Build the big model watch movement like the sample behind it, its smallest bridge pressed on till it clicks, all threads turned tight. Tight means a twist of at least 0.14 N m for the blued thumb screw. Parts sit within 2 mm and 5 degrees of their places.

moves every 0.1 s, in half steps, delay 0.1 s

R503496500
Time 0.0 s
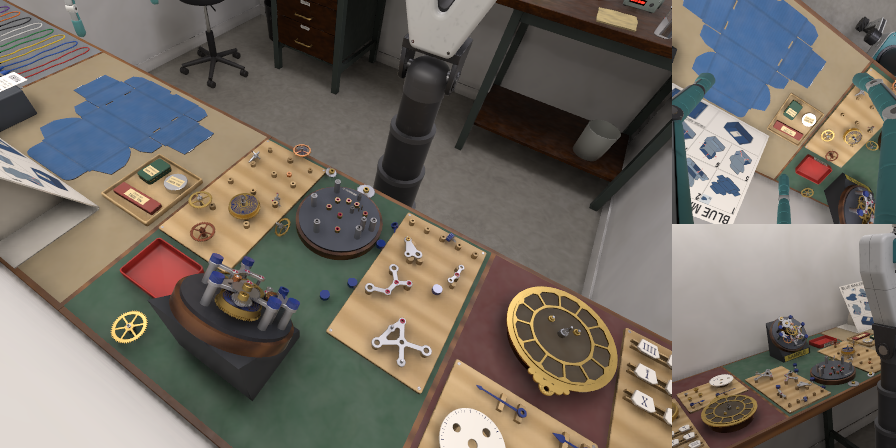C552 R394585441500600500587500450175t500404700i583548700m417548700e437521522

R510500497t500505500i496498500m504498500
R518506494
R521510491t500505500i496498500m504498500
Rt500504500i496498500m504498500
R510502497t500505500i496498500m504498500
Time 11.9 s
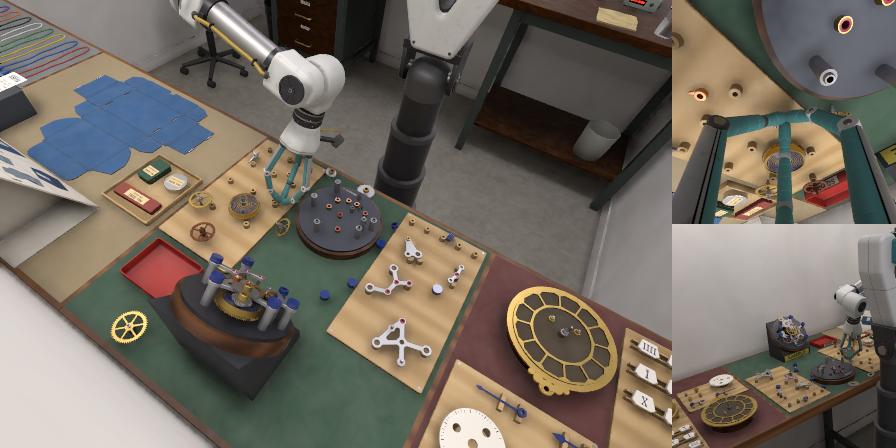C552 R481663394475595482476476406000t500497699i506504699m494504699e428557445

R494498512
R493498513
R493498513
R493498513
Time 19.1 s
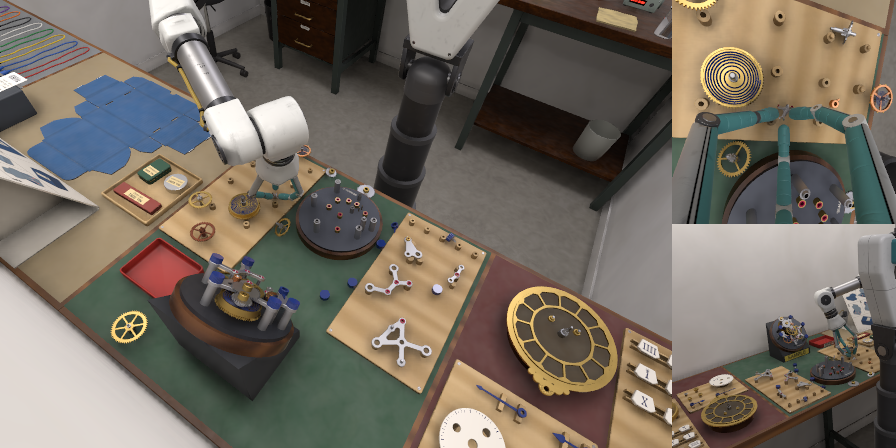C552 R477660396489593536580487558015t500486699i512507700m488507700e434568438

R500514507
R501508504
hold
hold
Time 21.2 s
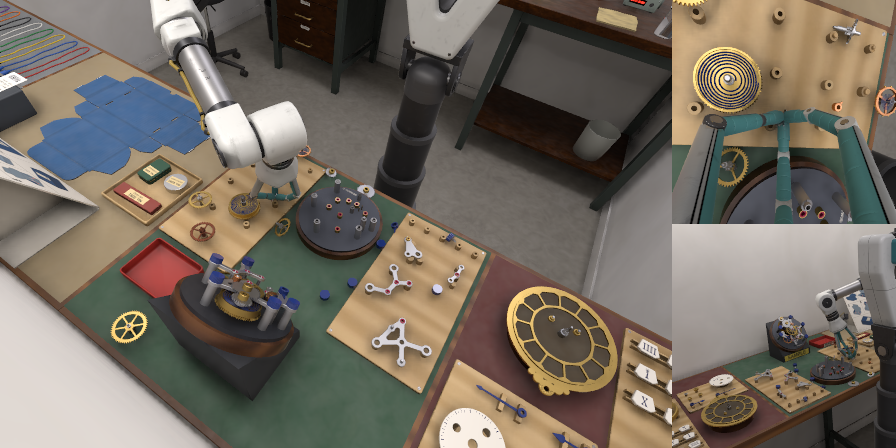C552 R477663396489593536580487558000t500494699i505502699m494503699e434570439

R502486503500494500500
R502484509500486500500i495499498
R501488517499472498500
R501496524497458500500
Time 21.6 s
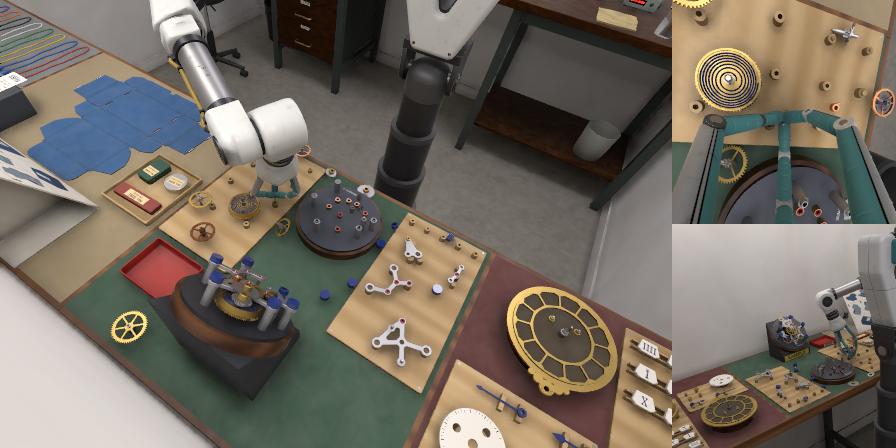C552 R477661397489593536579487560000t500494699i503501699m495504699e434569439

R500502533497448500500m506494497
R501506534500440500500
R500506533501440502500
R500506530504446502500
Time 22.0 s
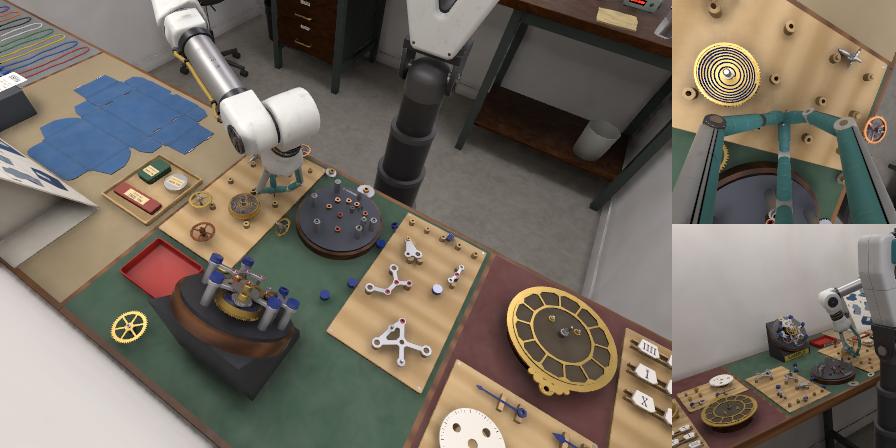C552 R476661401481593531562487578000t500494699i503502699m495503699e433567441

R500502520501462502500
hold
hold
R502498503
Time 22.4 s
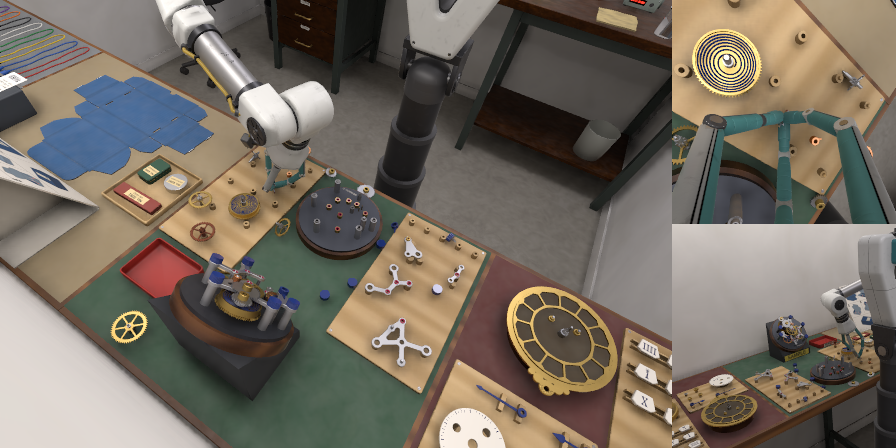C552 R475662404473593526541487590000t500494699i503502699m495503699e432567441

Rm506493498
hold
hold
R503500500
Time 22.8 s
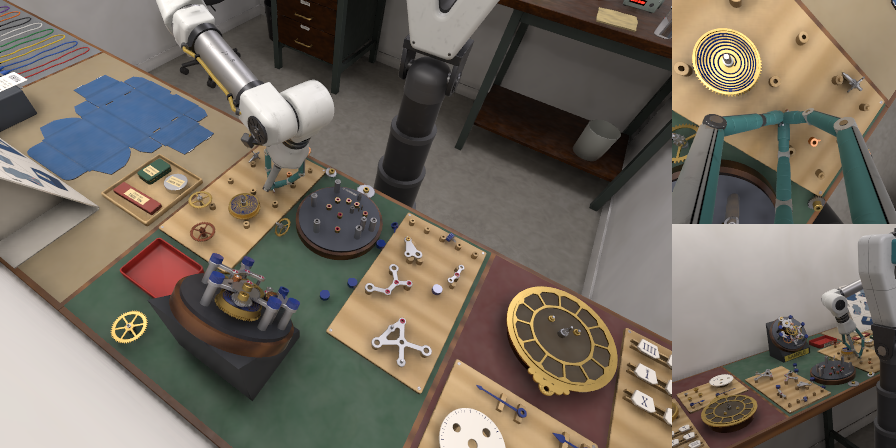C552 R475662404473593526540487591000t500494699i502502699m494503700e432566441

R503502500t500503499i498499499m505495497
Rt500501500i499500500m502498499
Rt500499500i501500500m499500500
Rt500499500i501501500m499501500
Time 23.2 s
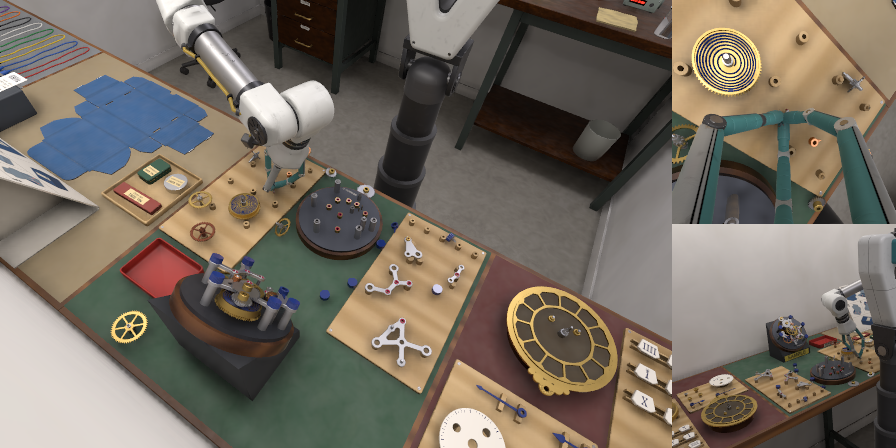C552 R475663404473593526540487591000t500493699i503502699m494503700e432567441

R503500500t500498500i502501500m498501500
Rt500497500i502501500m498501500
Rt500494500i506503500m494503500
Rt500489500i511506500m491505500
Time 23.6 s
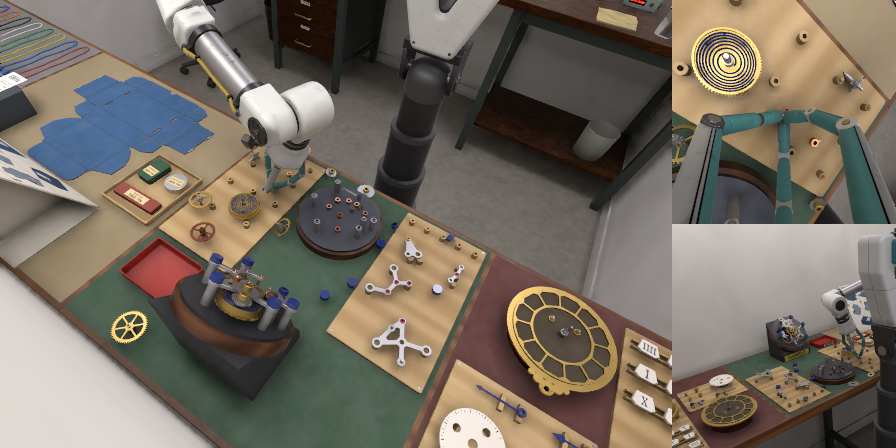C552 R475663404473593526540487591003t500491699i505504699m492504700e432567441

Rt500492500
hold
Ri503501500
hold
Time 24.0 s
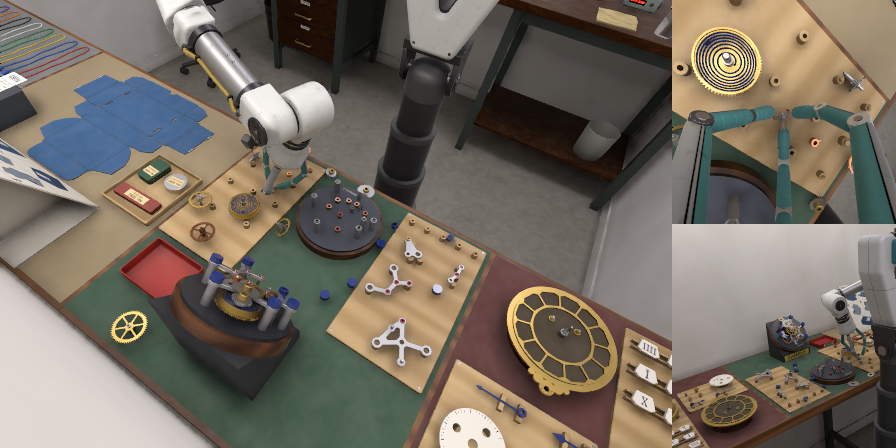C552 R475663404473593526540487591025t500481699i516509699m483509700e432567441

R503496500
R508484497e499488496
R511472494
R511472494
hold
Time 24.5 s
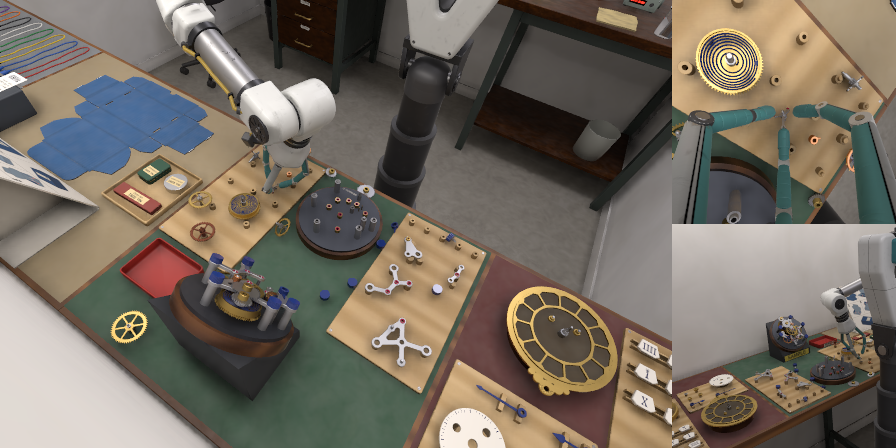C552 R476661404473593526540487591026t500481699i517510699m483509700e432566440

hold
hold
hold
R507486500498498497500
R510476500494494492500
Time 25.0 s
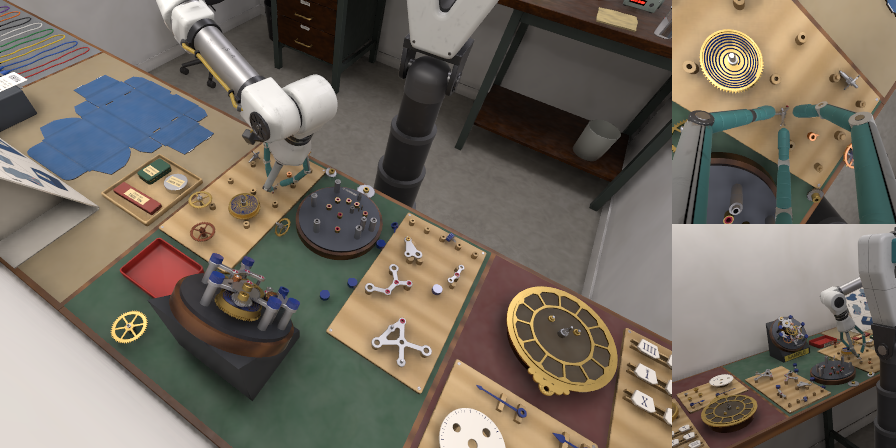C552 R476659403473593526540487591026t500481699i517510699m483509700e432565440

R514470502488488481500
R515470506483484475500
R516472508478480469500
R516472511476478468500
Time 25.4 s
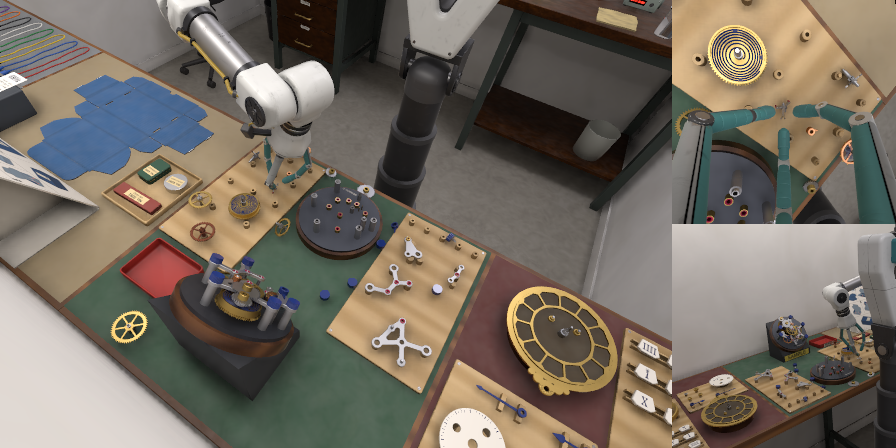C552 R478656403479596520535488593026t500481699i517510699m483509700e429562445

R516472511474478467500
R516474511474478469500
R513480507481484479500
hold
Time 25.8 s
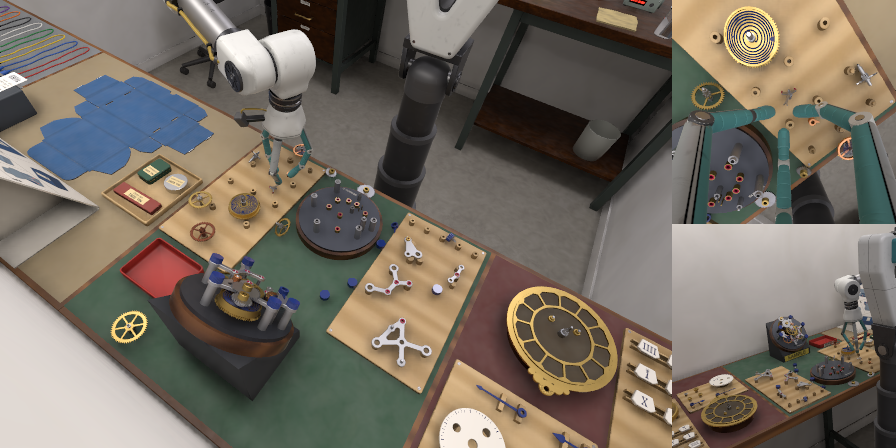C552 R481652403495600505522496597026t500481699i517510699m483509700e425558461

hold
R504498499499500498500
R503498500
hold
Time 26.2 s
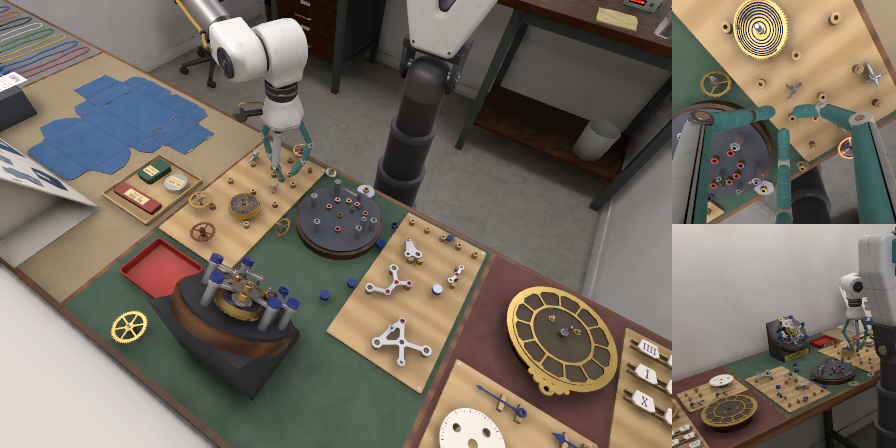C552 R482651403500600500518500598026t500481699i517510699m483509700e424557466

R501498502500498500500
R500504500500486500500
R497512502500474500500
R494518502500464500500
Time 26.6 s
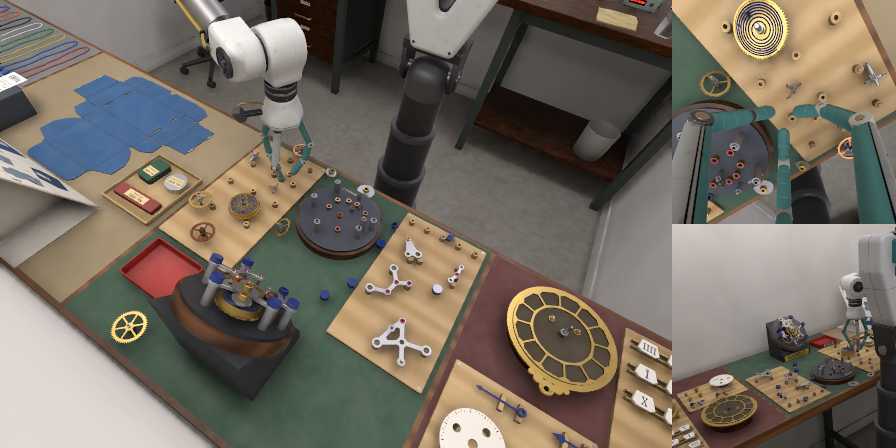C552 R482651404500600500517500599026t500481699i517510699m483509700e424557466

R494520502500460500500
R494520502500458500500
R494520502500458500500
R497520502500470500500
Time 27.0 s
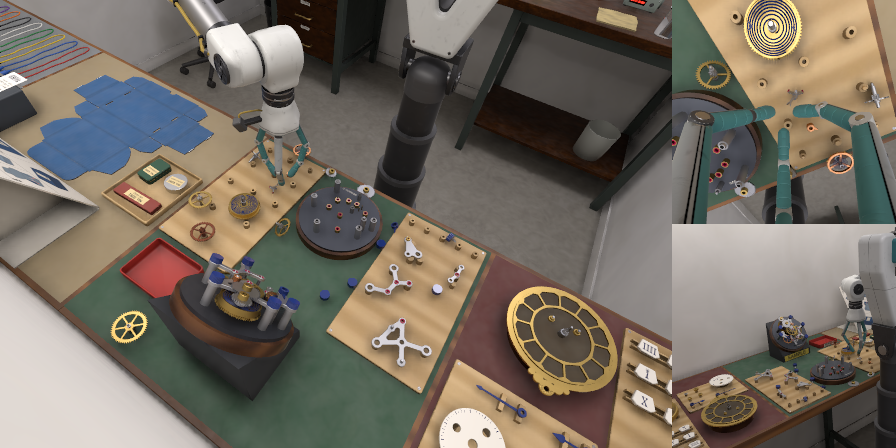C552 R481654404500600500497500600026t500481699i517510699m483509700e424557467

R498522501500482500500
R501520502
R503516500e500500500
R509508498
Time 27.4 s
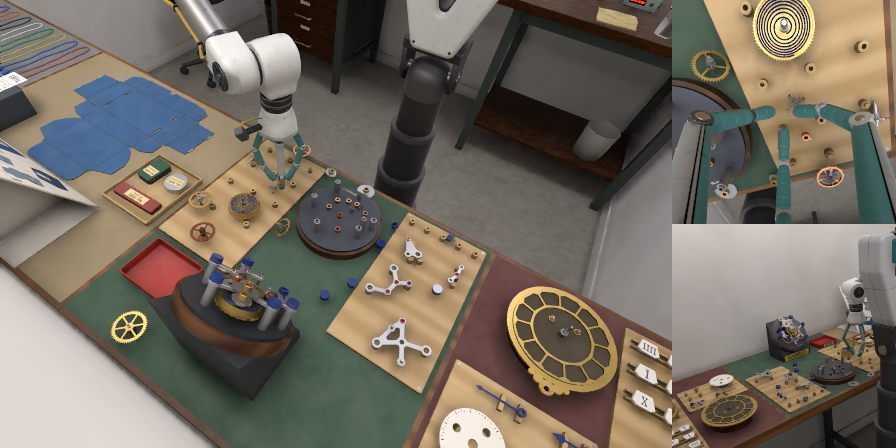C552 R480658404500600501483499599026t500481699i517510699m483509700e424558467

R515502496
R519502495
R521502494
R521504494
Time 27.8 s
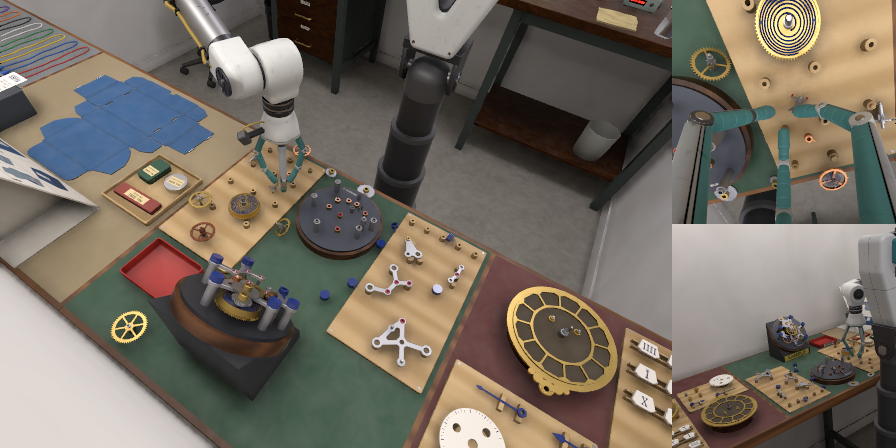C552 R481659403500600500483500599026t500481699i517510699m483509700e425559465

R521506494
R521508494
R519510495
R516512495
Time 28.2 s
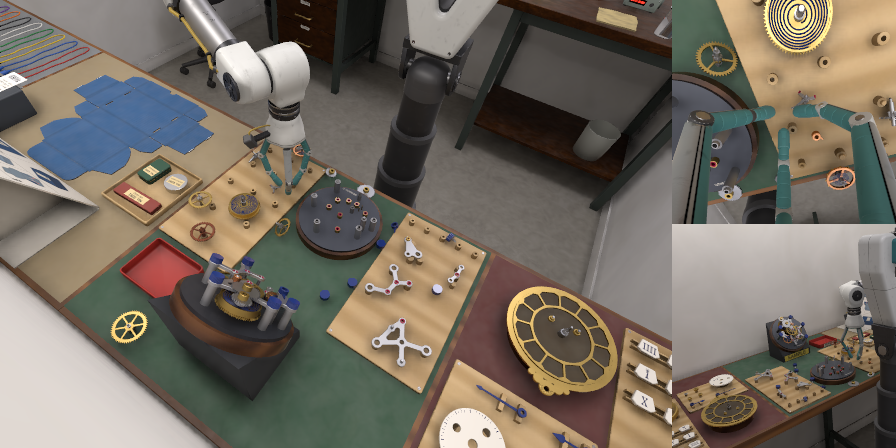C552 R484661402500600501483500599026t500481699i517510699m483509700e425560462

R516512495
R515504496
R513492497
hold
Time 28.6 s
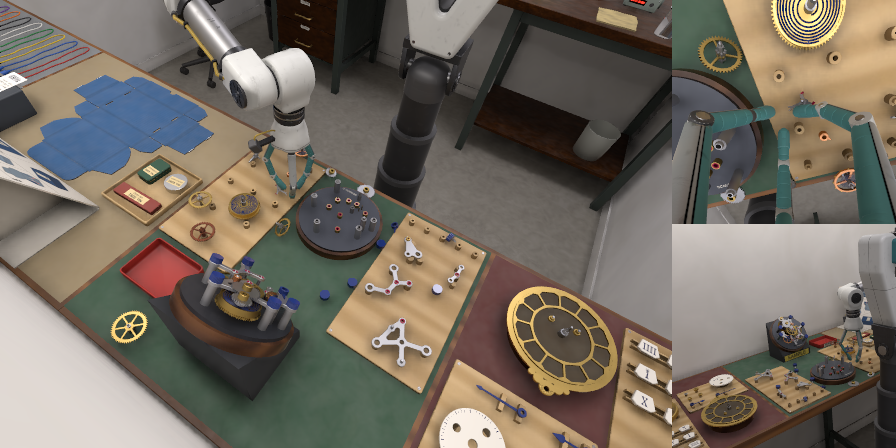C552 R486663402500600501483499599026t500481699i517510699m483509700e426562460

hold
hold
hold
R499488498506496501500
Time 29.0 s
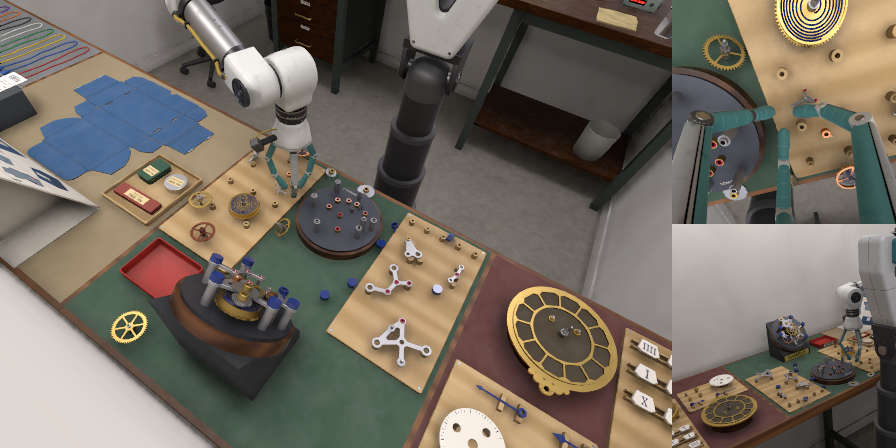C552 R487661401500600500483500599026t500481699i517510699m483509700e426562459

R493478498511492501500t500501500i498499500m504498499
R486474495521486501500t500504500i496498500m505497499
R481478495530480500500
R478482494539476498500t500503500i497498500m502499500
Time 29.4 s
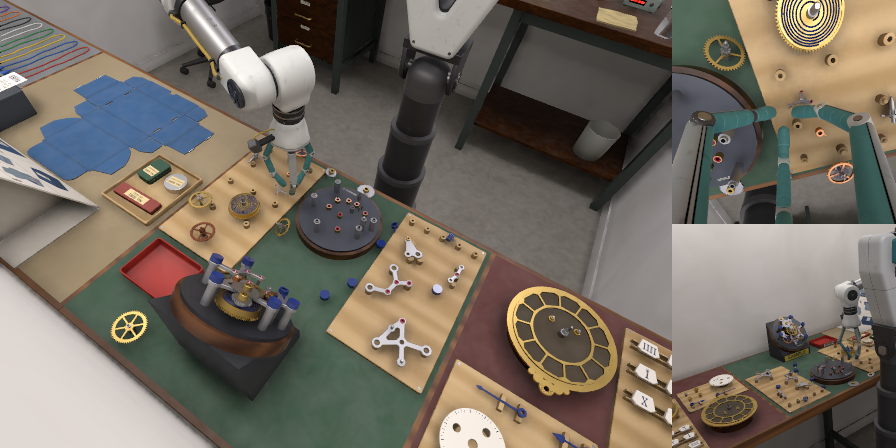C552 R485659401500600507479493597019t500484699i514508699m487507699e426561457

R475484494542474496500i498499499m503499499
R475486494542474496500t500505498i492496497m508496497
R475486494539476495500t500499500i500500501m500500501
R482488496529482495500t500502499i497498499m503498499
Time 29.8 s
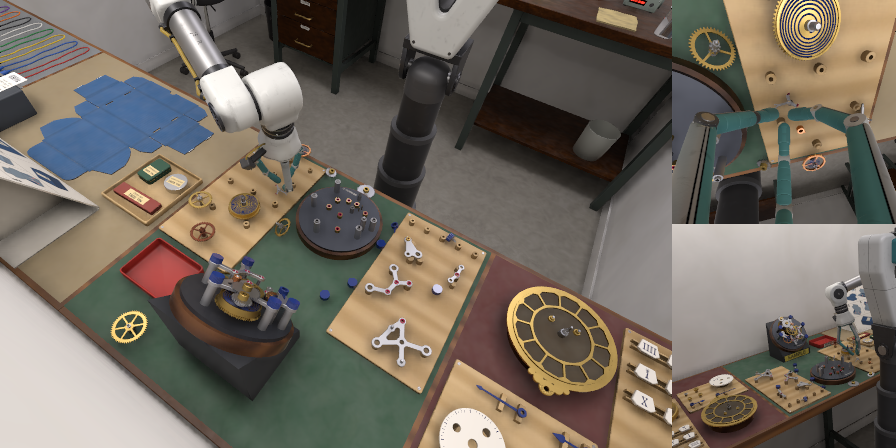C552 R481657402499596529465473590008t500488698i509505697m493504697e428560448

R492492499t500498502i503502502m496502502
Rt500501500i498499499m501499499
Rt500504499i493496498m506497498
Rt500500501i502501501m498501501
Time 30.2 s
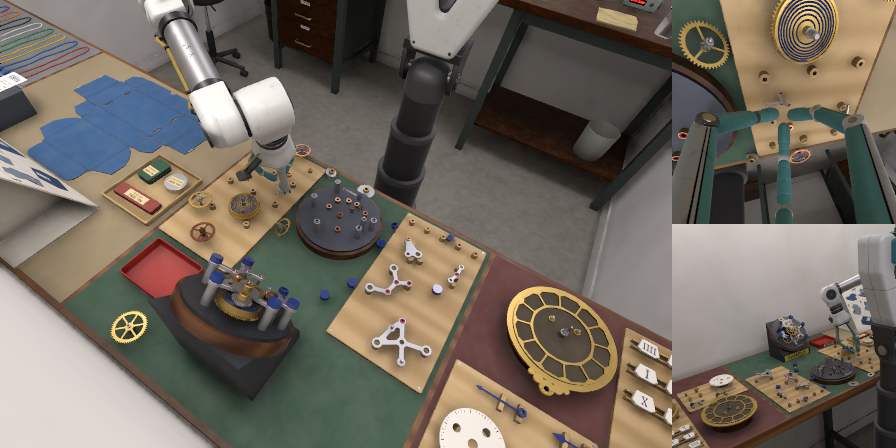C552 R479655402499592538460465584010t500487699i509506698m491505698e430561442

Rt500499501
R502500499501500502500
R500508497503502500500
R498516494503504500500
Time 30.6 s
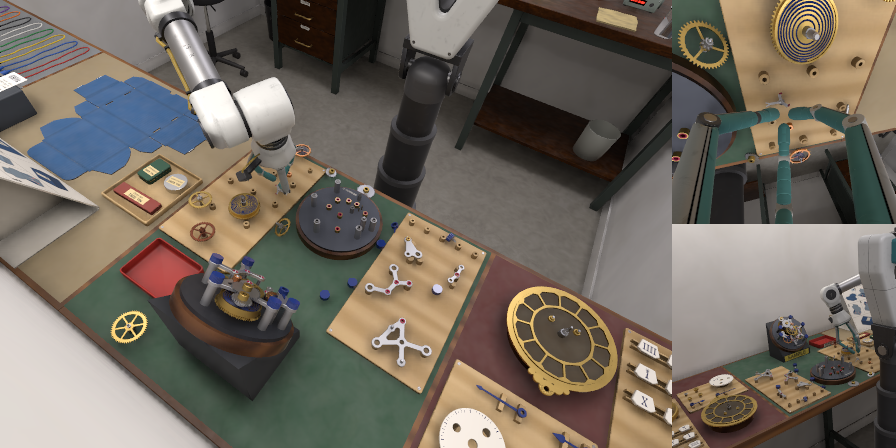C552 R479655402499592538460465584013t500487699i511507700m489506700e430561442

R496524491504506499500
R494526489504508499500
R498528494504506499500
R501526502
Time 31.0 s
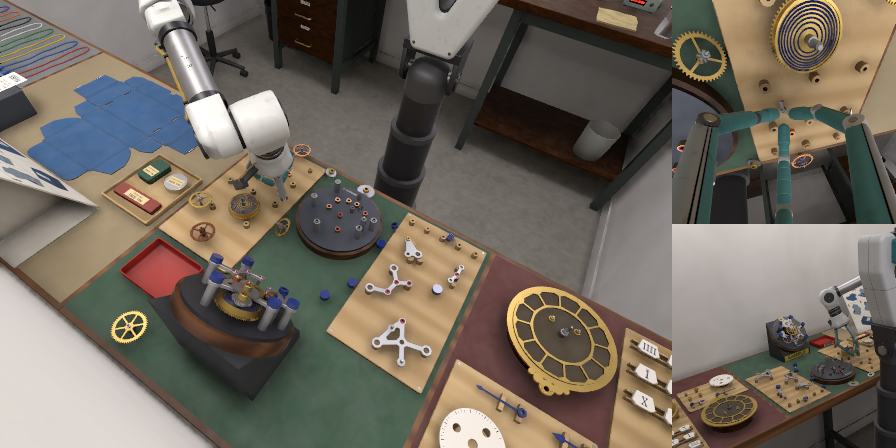C552 R478659401501591541462463585013t500487699i512507700m489506700e431563441

R503524508
R503520510i499499500m501499500
R502514509t500501500m501500500e498500504
R502508506m501500500
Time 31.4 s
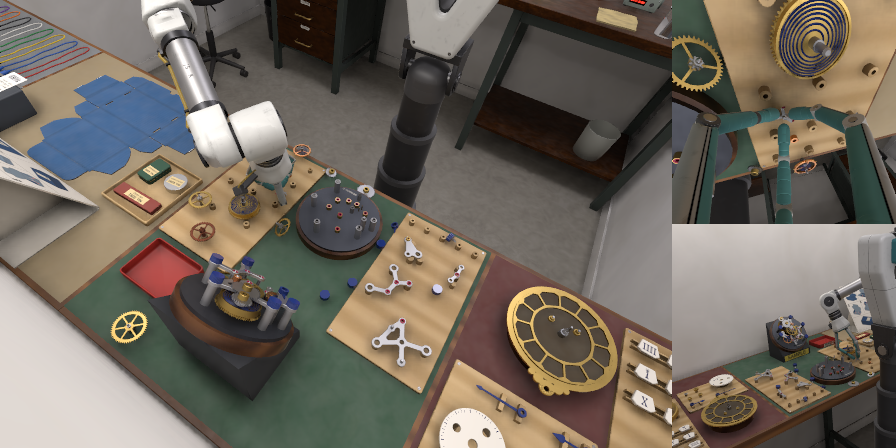C552 R478663402501591542463462585013t500487699i511506700m489506700e432565440

Rm500501500
Rm499500500
hold
Rt500502500i497499500m502498500
Rt500504500i496498500m505497500
Rt500504500i496498500
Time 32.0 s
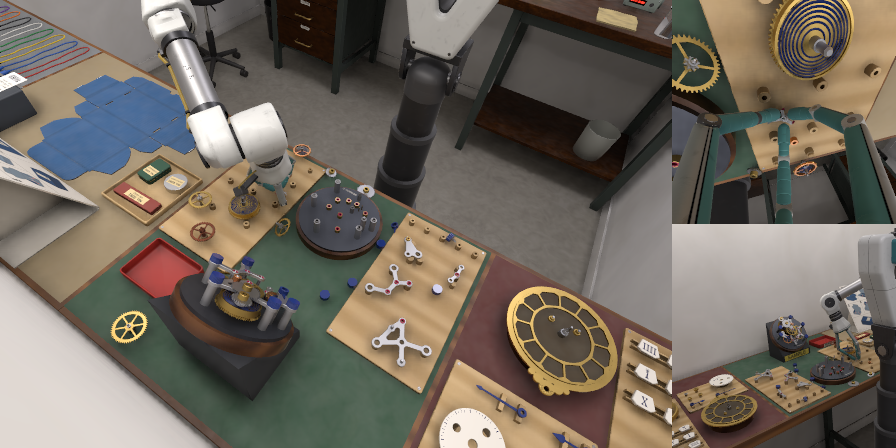C552 R478664402501591541463462585011t500488699i510506700m489506700e432564440

Rt500504500i496497500m505498500
Rt500501500i499500500m501500500
Rt500503498i494497497m506497497
Rt500505498i492496496m508495496
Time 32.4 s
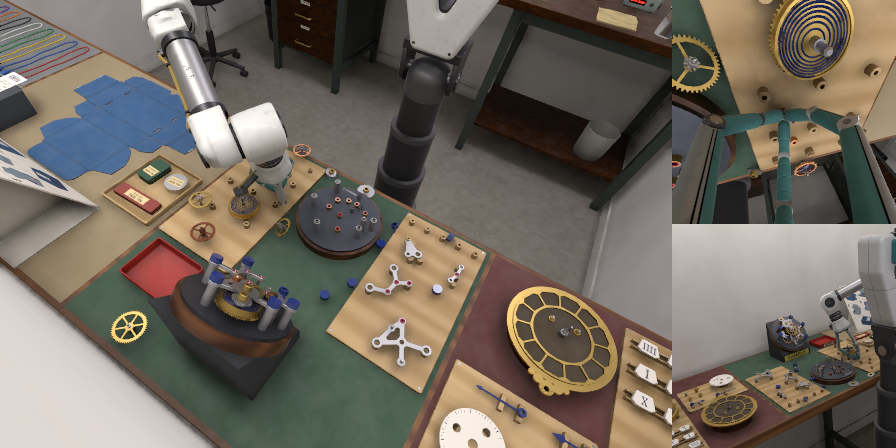C552 R478664402501591541463462585004t500492700i507504700m493504700e432564440

hold
Ri494496498
Rm506496498
hold
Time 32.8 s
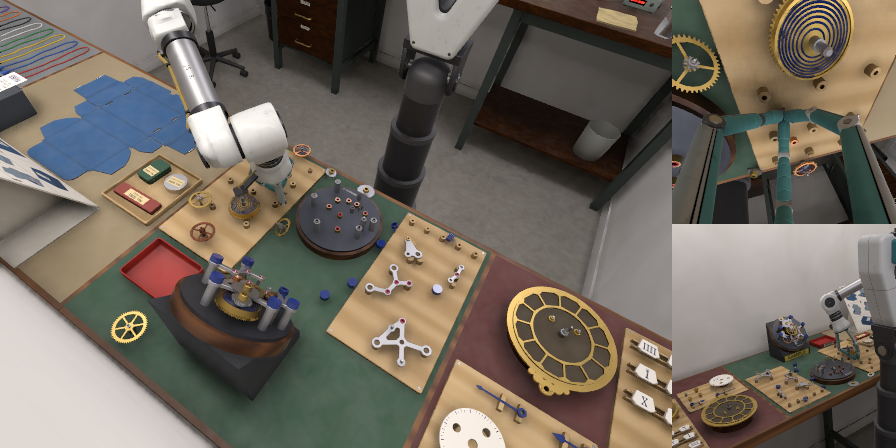C552 R478664402501591541463462585002t500492699i506504699m494503699e432564440

hold
R508484497498502501500
R514470495497504502500
R532452493491510504500
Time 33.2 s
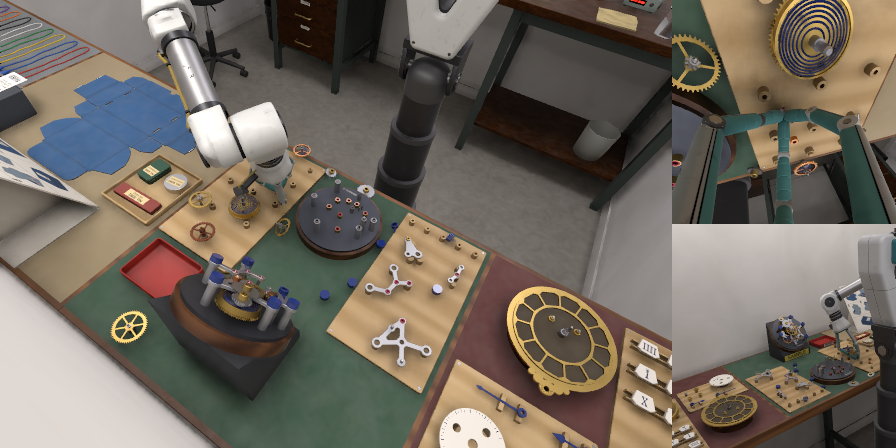C552 R478663402501591541463462585001t500493699i506504699m494503699e432564440

R550440492485518507500
R576430490477526510500
R596428487474530512500
R615440485471534512500
